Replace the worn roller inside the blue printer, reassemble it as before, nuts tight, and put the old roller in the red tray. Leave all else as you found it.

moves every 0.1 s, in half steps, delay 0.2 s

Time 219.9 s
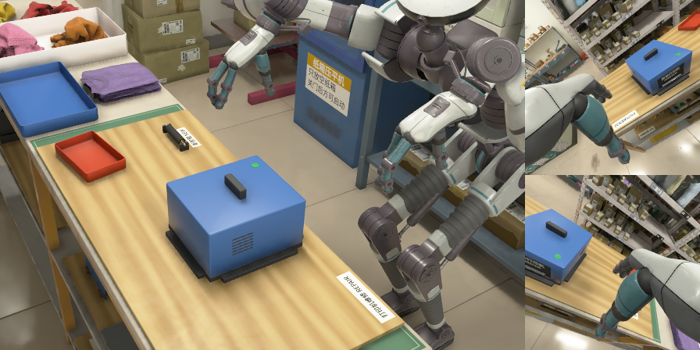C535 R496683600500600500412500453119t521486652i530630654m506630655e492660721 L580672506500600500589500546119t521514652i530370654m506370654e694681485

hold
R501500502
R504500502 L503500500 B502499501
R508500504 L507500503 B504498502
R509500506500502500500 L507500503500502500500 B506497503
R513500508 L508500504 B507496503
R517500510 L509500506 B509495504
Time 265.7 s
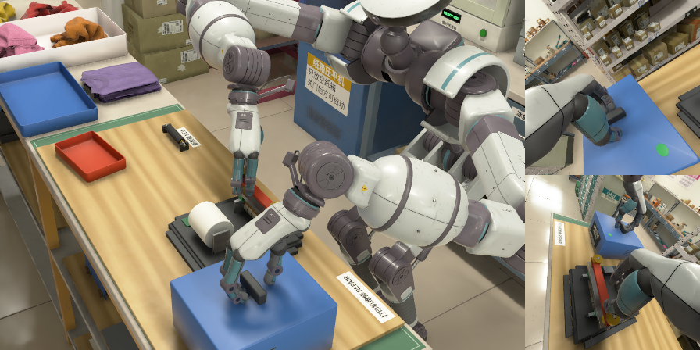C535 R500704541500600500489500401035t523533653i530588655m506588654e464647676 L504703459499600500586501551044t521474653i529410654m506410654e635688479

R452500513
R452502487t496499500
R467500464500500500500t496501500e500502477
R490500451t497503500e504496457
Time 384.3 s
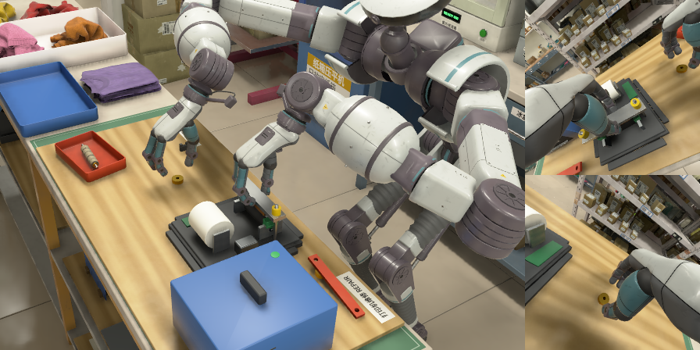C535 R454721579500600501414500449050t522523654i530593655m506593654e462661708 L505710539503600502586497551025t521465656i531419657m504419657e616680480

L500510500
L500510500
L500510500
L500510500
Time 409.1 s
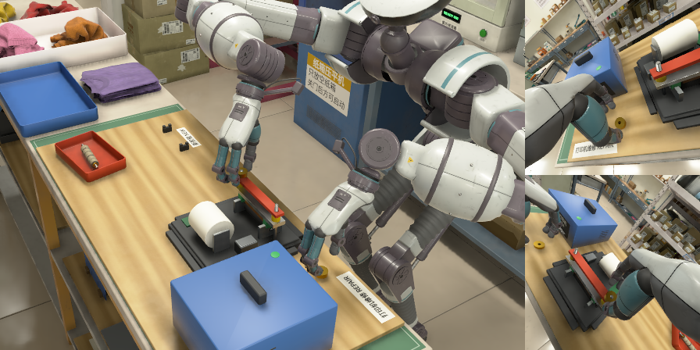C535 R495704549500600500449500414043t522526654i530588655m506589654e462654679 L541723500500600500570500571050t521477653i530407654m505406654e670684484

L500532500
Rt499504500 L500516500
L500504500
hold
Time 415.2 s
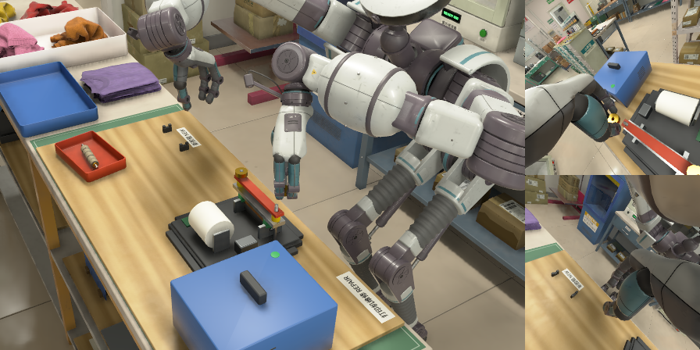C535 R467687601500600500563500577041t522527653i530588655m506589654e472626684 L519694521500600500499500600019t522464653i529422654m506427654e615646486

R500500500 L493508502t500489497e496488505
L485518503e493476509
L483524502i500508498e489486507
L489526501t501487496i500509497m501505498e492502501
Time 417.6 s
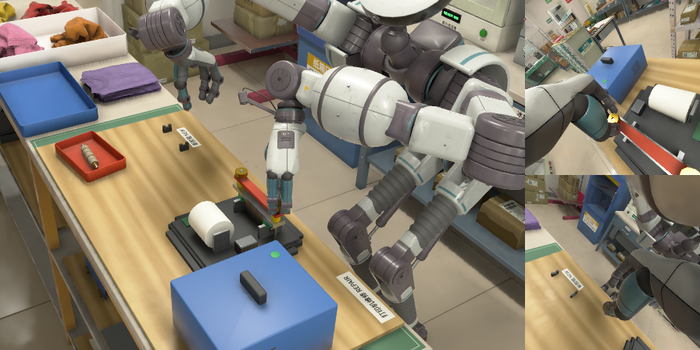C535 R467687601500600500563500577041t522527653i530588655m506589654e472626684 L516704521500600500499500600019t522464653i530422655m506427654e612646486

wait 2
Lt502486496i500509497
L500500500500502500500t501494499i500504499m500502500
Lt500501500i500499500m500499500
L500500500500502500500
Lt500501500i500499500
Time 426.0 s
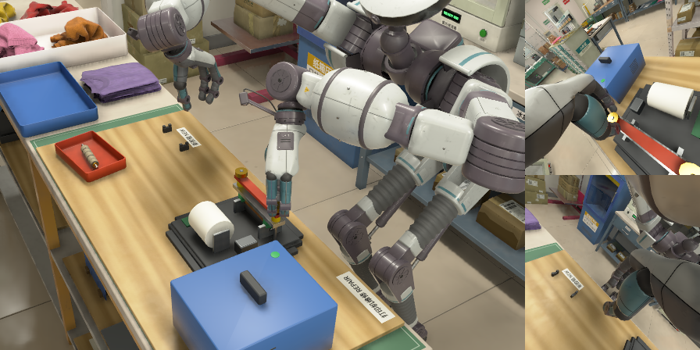C535 R467687601500600500563500577041t522527653i530588655m506589654e472626684 L516706522500600500501500600023t521463654i530418655m506422654e612648486

Lt503474492i500517495m500506497
Lt503470490i499519494m500507496
Lt503469489i499519494m500508496
Lt504468488i499521493m500509496
hold
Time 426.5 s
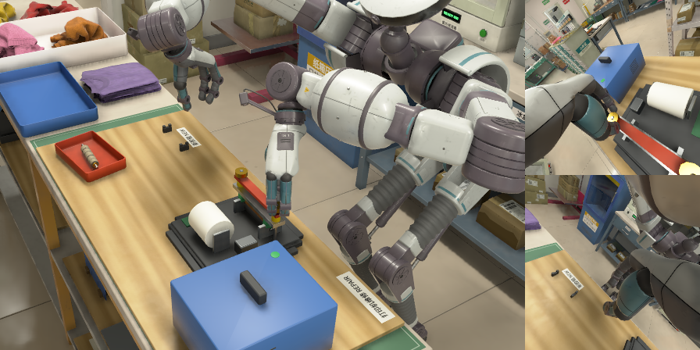C535 R467687601500600500563500577041t522527653i530588655m506589654e472626684 L516706522500600500501500600018t521461653i530420654m506424654e612648486

hold
L501500498499510502500t506462484i499525491m501511495
L501500498499522502500t506458480i499528489m501512494
L501500498500538500500t505462484i499525491m501511496e540506491
L500500497500556500500t505459481i499528489m501512495
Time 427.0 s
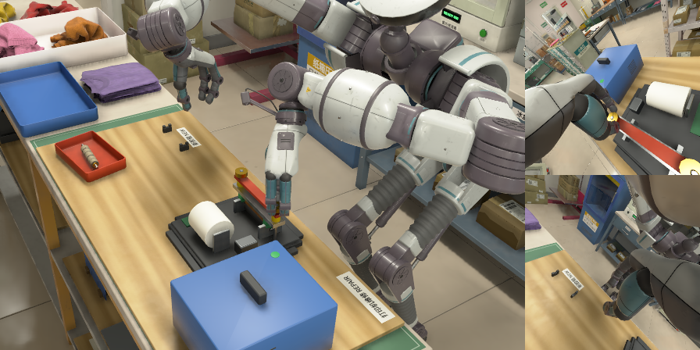C535 R467687601501600500563500577041t522527653i530588655m506589654e472626684 L516706522500600500506500600017t521460653i530420654m505425653e613648486

L500500497500576500500t505458479i498528488m502513494e585522483
L501500496502590501500i498528489
L501500496502596501500e608540486
L498500496502596501500t504458480
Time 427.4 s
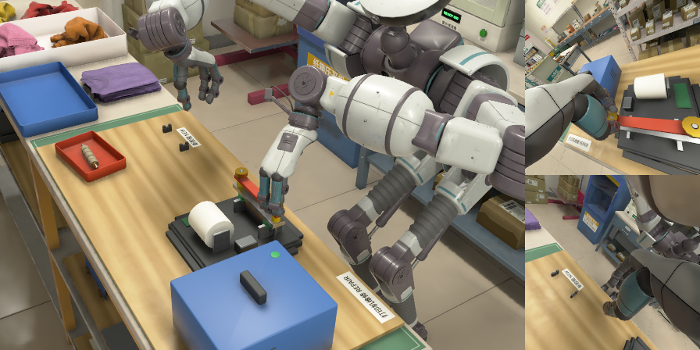C535 R467687601500600499563500577041t522527653i530588655m506589654e472626684 L516706522501600500550500587016t522459652i530421654m505424654e624651483

L497500498502580501500
L495500496502558501500
L494500498500532503500
hold
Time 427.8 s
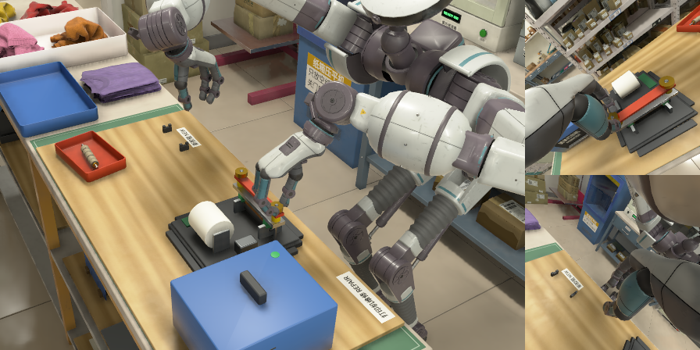C535 R467687601500600500563500577041t522527653i530588655m506589654e472626684 L517706522501600500589499546015t525459653i530420654m505425653e643659481

Lt498458479i499529488m501510495
hold
L494500501500506500500
L494500501500528500500e512500502
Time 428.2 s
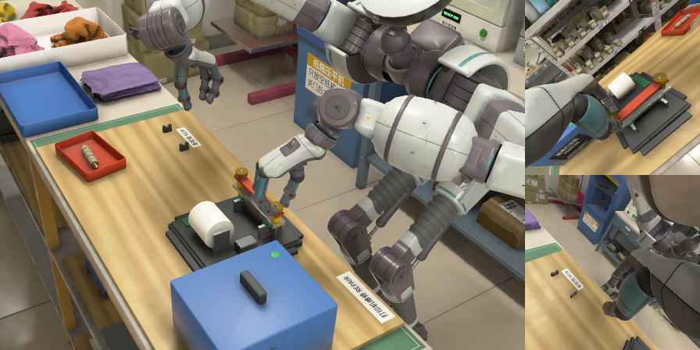C535 R467687601500600500563500577041t522527653i530588655m506589654e472626684 L517706522500600500594500534015t526459653i529420654m505427653e646661481

L494500501500552500500t497458480
L496500499500562500500
L494500501500564500500
L494500501503566500500e498508499
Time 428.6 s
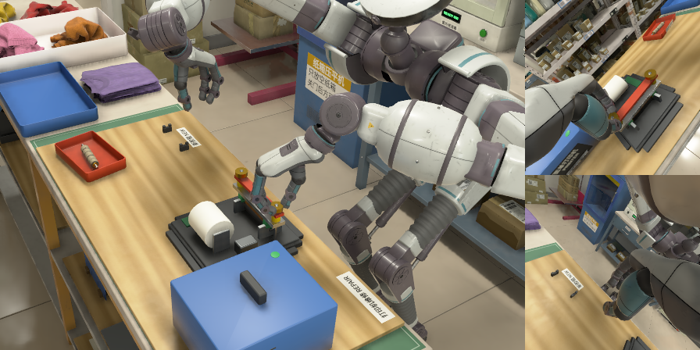C535 R467687601500600500563500577041t522527653i530588655m506589654e472626684 L517706522500600500599500516015t526459653i528420654m504427653e649662481

L494500501503566500500t495458480
L495500503500566500500
L495500503500568500500
L496500505500568500500t493458479
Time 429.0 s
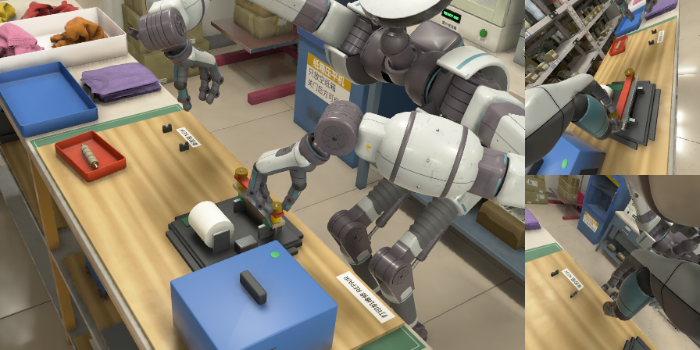C535 R467687601500600500563500577041t522527653i530588655m506589654e472626684 L517706521501600500594500465015t527459653i528420654m504427653e649665481

L496500505501564498500e454504497
L499500502500498500500t489458479i502531487
hold
hold
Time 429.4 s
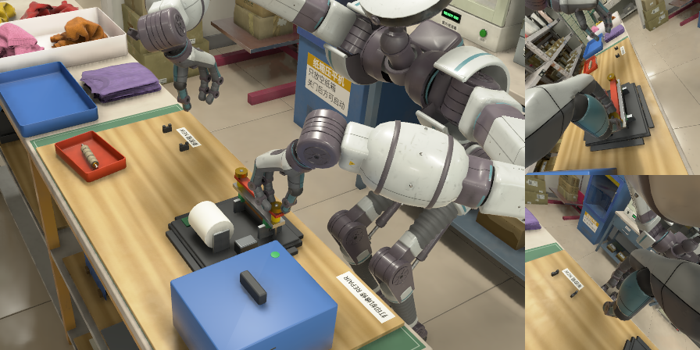C535 R467687601500600500563500577041t522527653i530588655m506589654e472626684 L516706521500600500572500431014t529459653i527420654m504428653e642667480

Lt492460480i499529488m502512494
hold
hold
L499500502500518500500t491459480i495526490
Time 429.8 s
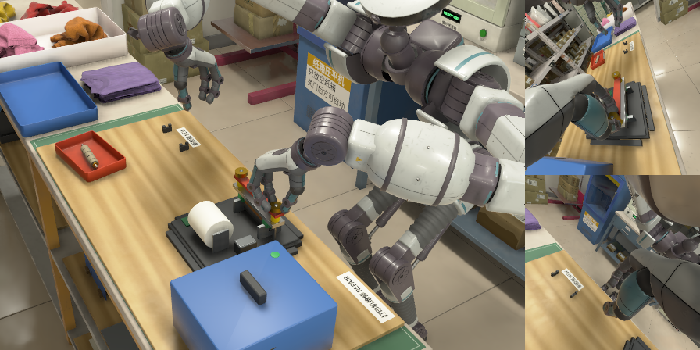C535 R467687601500600500563500577041t522527653i530588655m506589654e472626684 L517706521500600500580500440014t525458652i534422654m504426653e645667480

L499500502500538500500
L498500503500552500500
L498500503498556499500i495527488m503513494
L498500503500542497500
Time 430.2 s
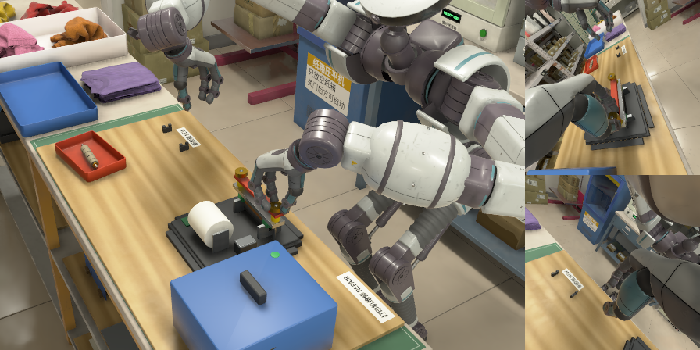C535 R467687601500600500563500577041t522527653i530588655m506589654e472626684 L517706521499600500570500429014t525458652i534421654m504425653e643667480

Lt489461480i497530487
hold
L501500506500506500500
L502500501500500500500
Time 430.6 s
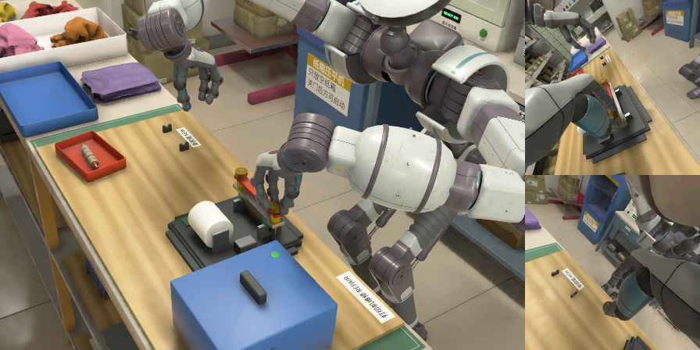C535 R467687601500600500563500577041t522527653i530588655m506589654e472626684 L516706520500600500554500416014t528457652i532419654m504426653e636669479

hold
hold
hold
hold
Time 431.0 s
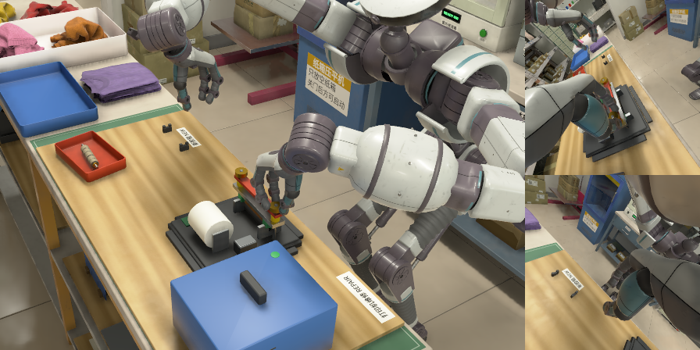C535 R467687601500600500563500577041t522527653i530588655m506589654e472626684 L516706520500600500556500417014t528457652i534420654m505426653e637669479

Lt493473489i496520493m501508497
L500498503500508500500t497494498i499505499m500502499
Lt500501500i501500500m500499500
L502500501500508500500i501500500
Lt498501500i501500500m501498500
Li500500499
L502498504500504500500t498503499i500497499m500495500
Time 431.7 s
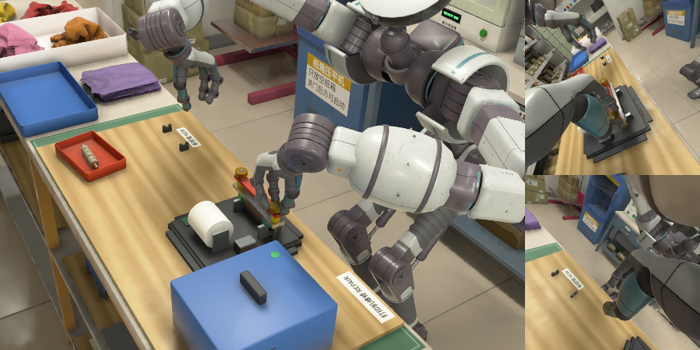C535 R467687601500600500563500577041t522527653i530588655m506589654e472626684 L516706520500600500554500416017t530459653i535418655m504426653e636669479

L502496504t495510500i499493500m501489501
L502486504500496500500t493515500i498489500m501484501
L502474501500486500500t494512501i496492500m501487501
L500460500500476500500t497506501i496498500m500495501
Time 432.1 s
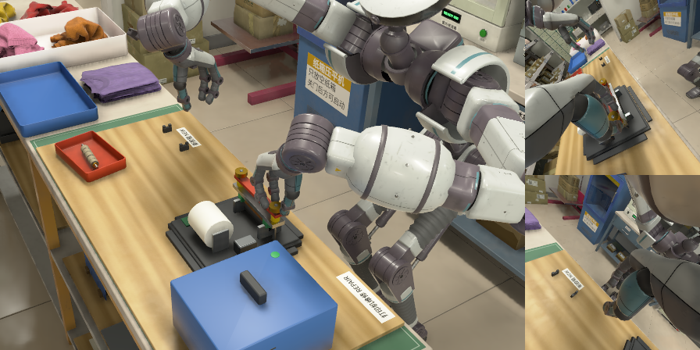C535 R467687601500600500563500577041t522527653i530588655m506589654e472626684 L516705520500600500552500414025t528463652i535414654m505420653e636669479

L500450500500470500500t499501500i497502500m500501500
L501452498500470500500t499499500i499503500e517476504
L501462496500474500500i500503500e520478503
L499474489500478500500i500502500
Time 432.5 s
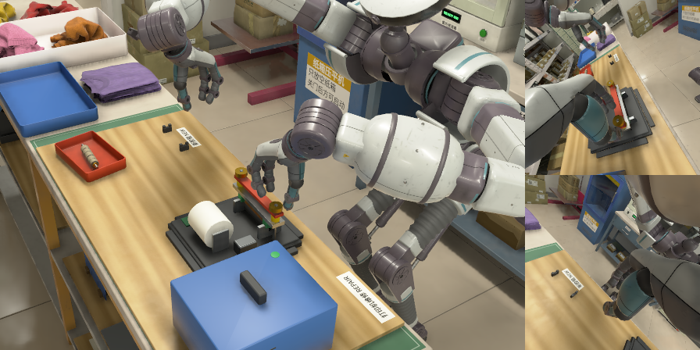C535 R467687601500600500563500577041t522527653i530588655m506589654e472626684 L516699521500600500562500422046t522475653i531407654m506409655e638666480

L496486479500480500500
L492492465500476500500
R502500497 L490498451500470500500
R512502482 L489500440502464501500
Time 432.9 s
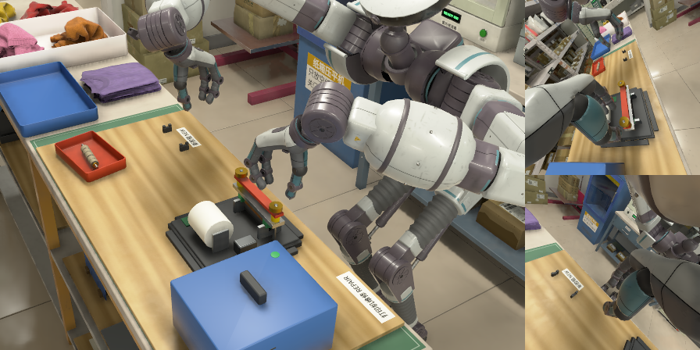C535 R467687601500600500563500577041t522527653i530588655m506589654e472626684 L516691518500600500577500436042t521474653i530411654m506411654e641663480

R523504462e503498464 L488500434499462502500
R537506435e509492441 L488500432499462502500
R549506416e512492420 L488500432499462502500
R556508404e515498410 L488500432500462500500
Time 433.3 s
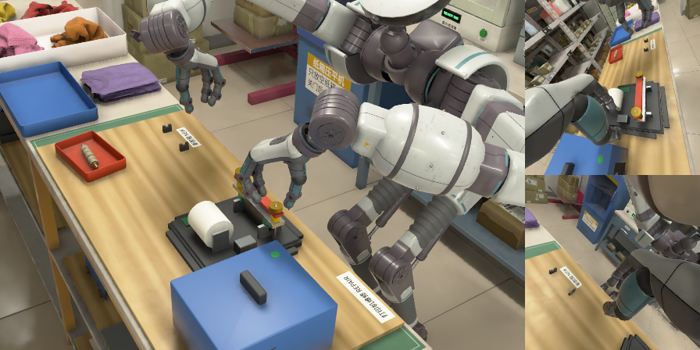C535 R468687599500600499563500577041t522527653i530588655m506589654e473626681 L514691508501600501589500454042t521474653i530411654m506411654e644663480

R557510402e520500408 L488500432500462500500
R557510402e522504408 L487500433499462502500
R558510405e525506408 L487498433499462502500
R556520407e517528411 L487500433497460500500
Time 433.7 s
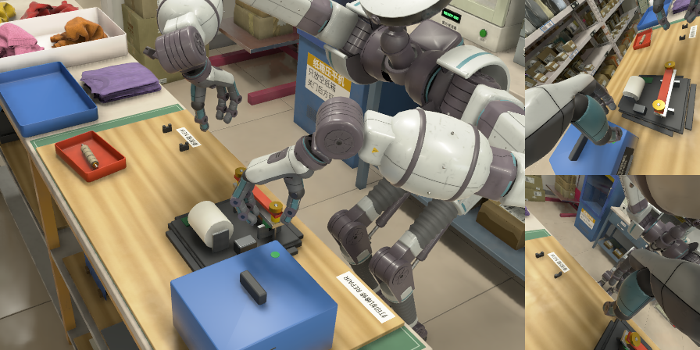C535 R480689578500600500563500577041t522527653i530588655m506589654e476625662 L511691492501600501599499485042t521474653i530411654m506411654e646663481

R551526413e509546418 L487500433497460500500
R539528432e510538436 L484500433497462500500
R526524454e511520458 L484502433497462500500e489488501
R515512478 L487498436499462502500e486486502
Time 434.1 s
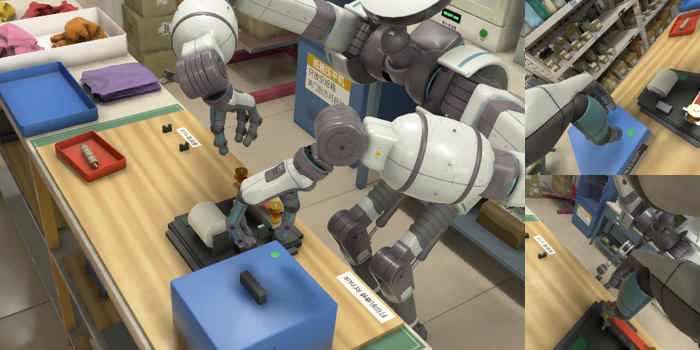C535 R492693558500600500563499577041t522527653i530588655m506589654e480630642 L508691477500600501599499514042t521474653i530411654m506411654e645661481

L489496440499464502500
L492498453497472500500
R497500500 L492500468497480500500
L497502482
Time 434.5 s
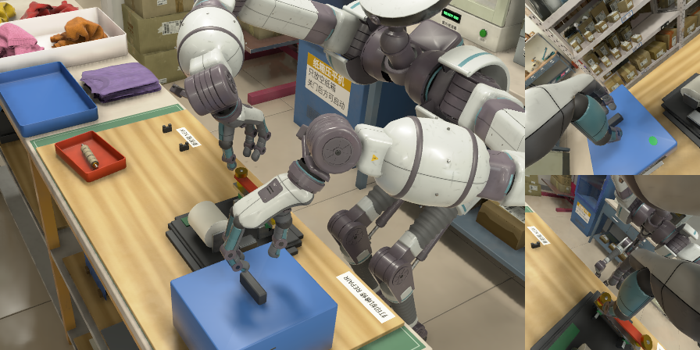C535 R496696552501600500563500577041t522527653i530588655m506589654e482633636 L505691463500600501592500540042t521474653i530411654m506411654e642659481

L498502493498496499500
hold
hold
R500514500
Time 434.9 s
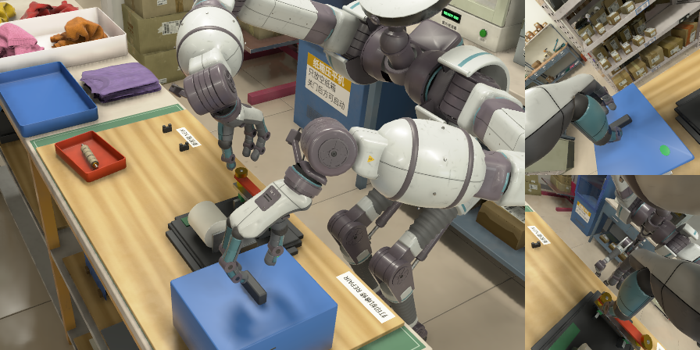C535 R496696552501600500563500577041t522527653i530588655m506589654e482633636 L504691459500600500587500549042t521474653i530411654m506411654e640658481

R498530499
R498540499e494516498
R498536499
R500522500
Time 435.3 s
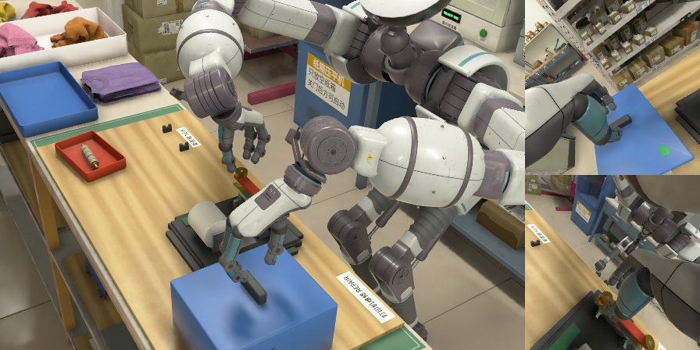C535 R496699552501600500563500577041t522527653i530588655m506589654e481635636 L504691459500600500587500549042t521474653i530411654m506411654e640658481

hold
hold
hold
Rt500501500i500498500m500499500
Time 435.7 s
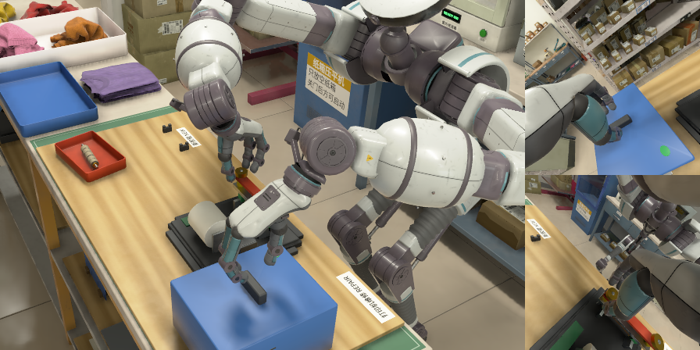C535 R496704551501600500563500577041t522527653i530588655m506589654e480637636 L504691459500600500587500549042t521474653i530411654m506411654e640658481

R500502500502500501500t500504500i500495500m500496500
Ri500495500
Rt500504500i500495500m500496500
Rt500503500i500495500m500496500
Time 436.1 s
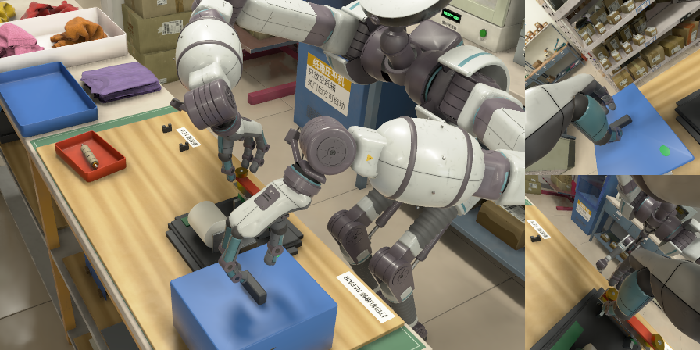C535 R496704551500600500563500577038t522529653i530586655m506588654e480637636 L504691459500600500587500549042t521474653i530411654m506411654e640658481

Rt500503500i500495500m500496500
Rt500503500i500495500m500496500
Rt500503500i500494500m500496500
Rt499503500i500500499m500496500
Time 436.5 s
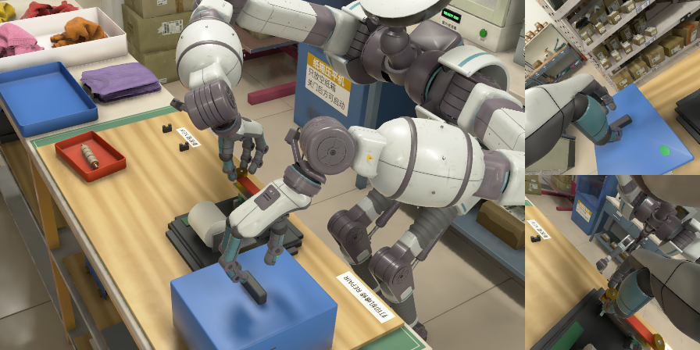C535 R496704551500600500563500577027t522533653i530580655m506582654e480637635 L504691459500600500587500549042t521474653i530411654m506411654e640658481

Rt499499500i500500499m500496500
Rm500496500
Rt500507499i500495499m500499500
Rt502524493i499484495m500493497
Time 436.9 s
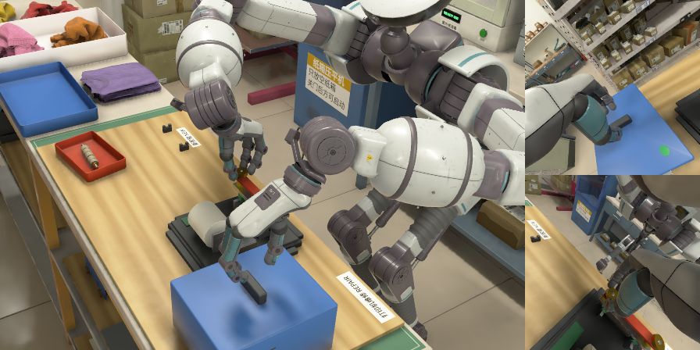C535 R496704552500600500563500577024t521534653i530579654m506578654e480637636 L504691459500600500587500549042t521474653i530411654m506411654e640658481

Rt504538486i499475491m501488495
Rm501488495
R500500500i499476491m501488495
R500500500499502502500t505541482i499472488m501485493
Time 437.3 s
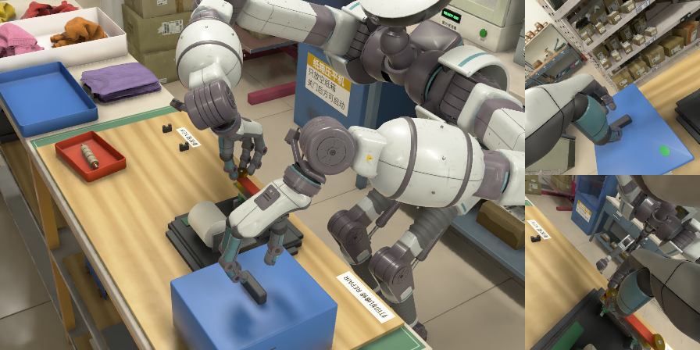C535 R496704552500600500563500577019t522538653i530577654m506577654e480637636 L504691459500600500587500549042t521474653i530411654m506411654e640658481

R500500500499510502500t505543480i499471487
R501500498500520500500
R502500497500538500500t502541481i502471487m500484493
R501500496500556500500e473522537
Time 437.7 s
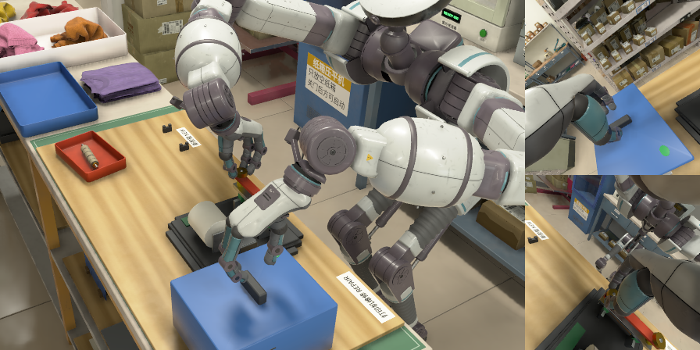C535 R495704552499600500567500574017t524540652i525577654m506577654e480637637 L504691459500600500587500549042t521474653i530411654m506411654e640658481

R501500496498574499500e460536557
R499500494497588500500e451550578
R499502494497596500500t501539482i501471488e446566590
R498502493498600499500
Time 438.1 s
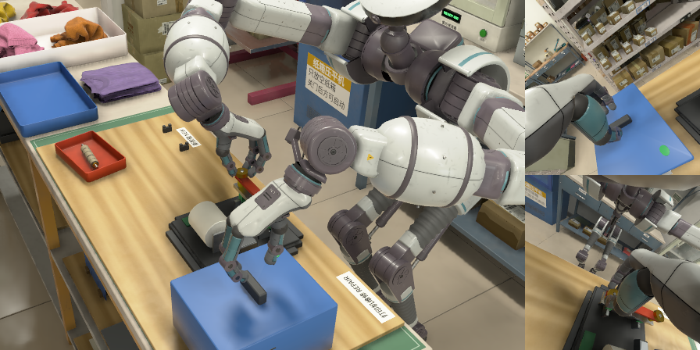C535 R496704552499600501593500538016t524540652i528576654m505577654e475641644 L504691459500600500587500549042t521474653i530411654m506411654e640658481

R495500493498600499500
R495500493497600500500e489468601
R494502495497600500500t500539482e501446598
R492502494497596500500
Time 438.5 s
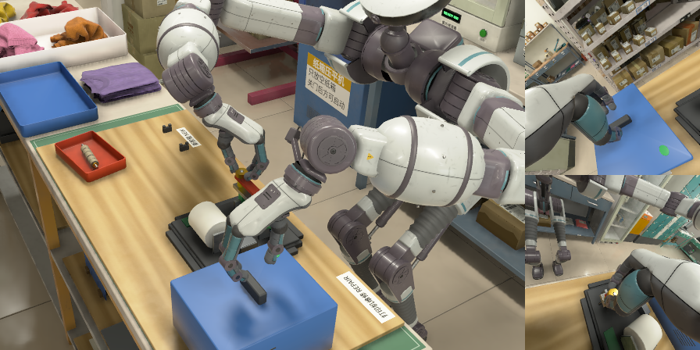C535 R497704552499600501595501468016t524540652i529576654m505577654e466648663 L504691459500600500587500549042t521474653i530411654m506411654e640658481

R491502495497578500500e507462565
R488502496497558500500e501488547
R488502496497532500500e499498527
Re500500510
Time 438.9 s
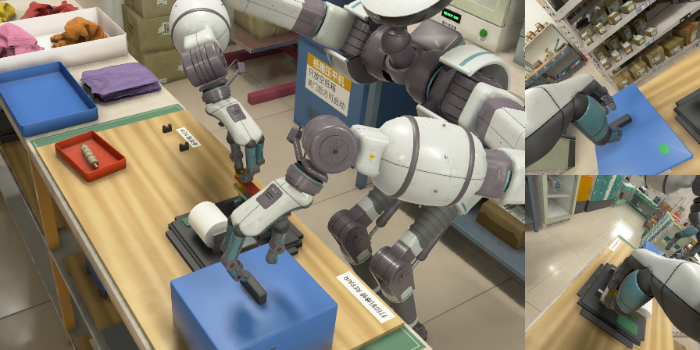C535 R497704552500600501559501419016t523540652i529575654m505578654e467638680 L505690459500600500587500549042t521474653i530411654m506411654e640658481

R487500497499504502500
Rt500540482i500473488m502482492
hold
R485502496499506502500t505541481i502472488m502484493
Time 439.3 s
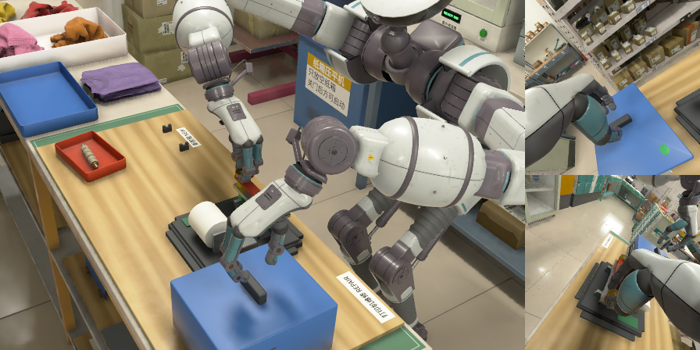C535 R497704552500600500552500415016t523540652i529575654m505578654e467638683 L504691459500600500587500549042t521474653i530411654m506411654e640658481

R483502496500528503500e506484512
R484502498502552501500e508478522
R490502500500564500500e507484523
R494502501499566502500e512472517
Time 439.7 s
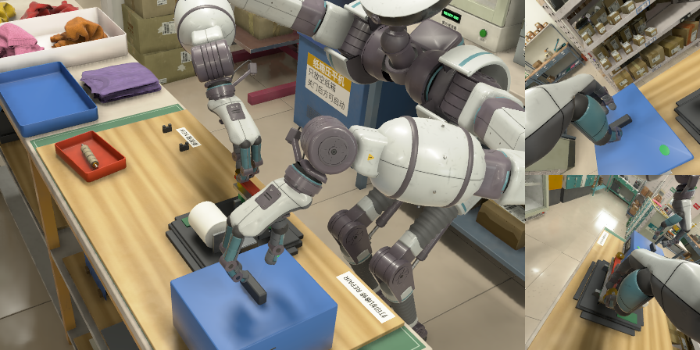C535 R496704552500600501540501409015t525540652i536574654m506577654e468636684 L504691459500600500587500549042t521474653i530411654m506411654e640658481

R493502499500564503500e515464507
R492502497500564503500e508482496
R491502498500566503500t509540481i492475488m501483493e494514488
R490502497500566503500e486534476
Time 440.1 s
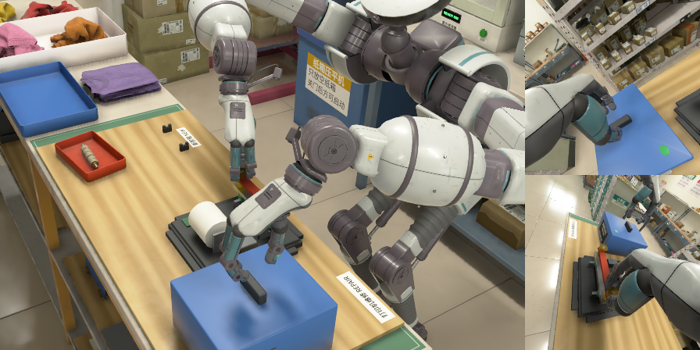C535 R497704552501600501495501400014t519541652i537572653m506578654e470631687 L504691459500600500587500549042t521474653i530411654m506411654e640658481

R488502498500566503500t511540480i493474487e488530467
R487502500500566503500e491526460
R487502500500568503500t512542480i497474487e500506452
R487500500502564501500t512541480i494474487e511484448
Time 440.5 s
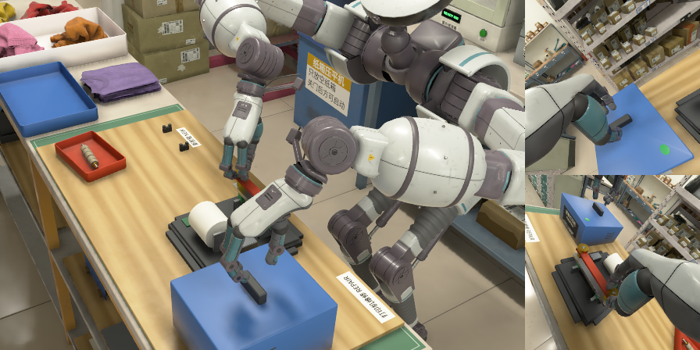C535 R497704551501600500450501413015t519540652i534572654m506578654e468636683 L504691459500600500587500549042t521474653i530411654m506411654e640658481

R489500501502540501500e513480464
R491500505502516501500i502472488m501486493
hold
Ri500471487m501487494
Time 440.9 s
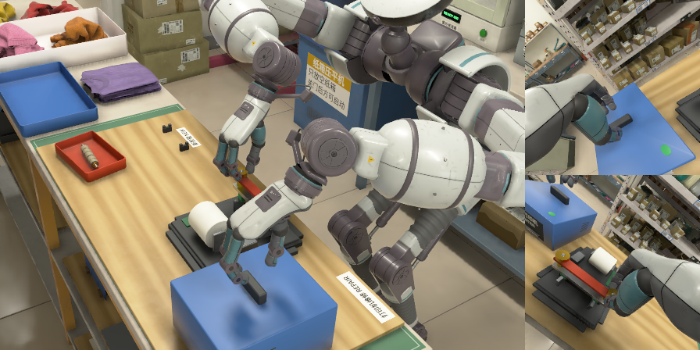C535 R497704551501600500424501435017t524539652i527576654m505576654e469635674 L504691458500600500587500549042t521474653i530411654m506411654e640658481

R493500502500506503500t505542480i497470486m501488495
R493500499502528501500i494469485
R493500499502552501500e508500448
R493500502502564501500i498470487e507510437
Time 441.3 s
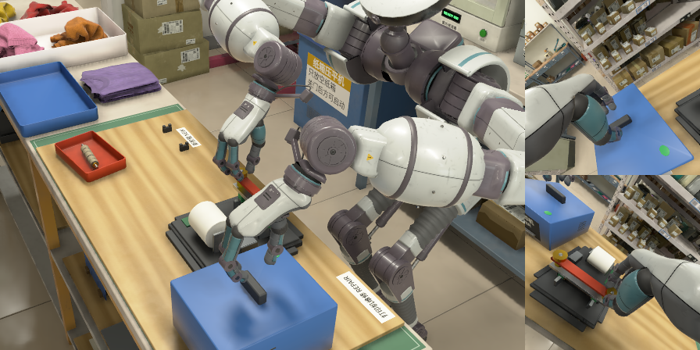C535 R496704552501600500423500436014t527540652i535575654m506573653e469634674 L504691459500600500587500549042t521474653i530411654m506411654e640658481

R493500502502564501500i497470486
R493500502502550501500
R492500504503534502500
R494500508502526501500t507543480i501472488
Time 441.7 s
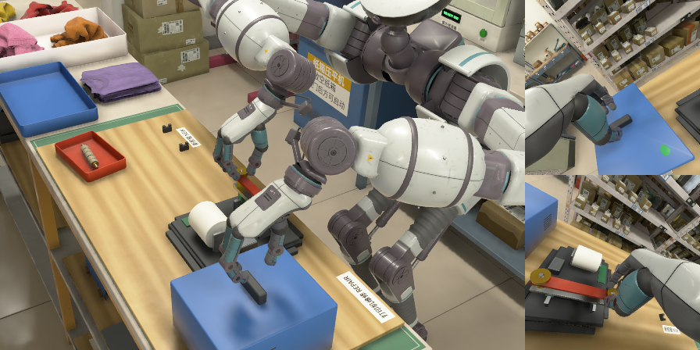C535 R497704551501600500403501476016t524539652i530576654m505574653e471635662 L504691459500600500587500549042t521474653i530411654m506411654e640658481

R495500506502524501500
R493500505502522501500i499471486m502490495e515484478
R493500502502526501500i491470484m501490495e520472478
R493500502502540501500
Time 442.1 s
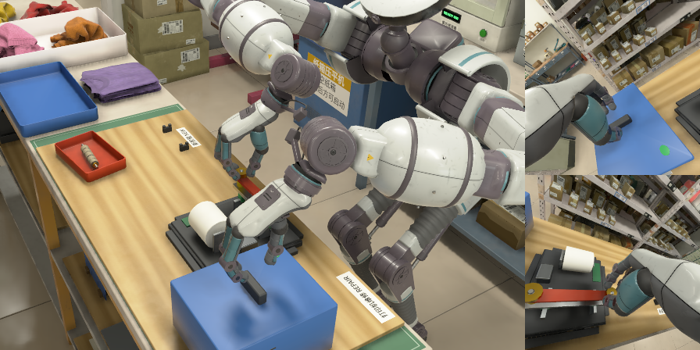C535 R497704551501600500400501493013t527539652i540571653m506573653e473634656 L504691459500600500587500549042t521474653i530411654m506411654e640658481

R493500505502556501500i496471486e522490453
R494500508502564501500i497472487e523494449
R495500509502564501500
R500500503500482500500t515544479i499475488m502485494e493502515
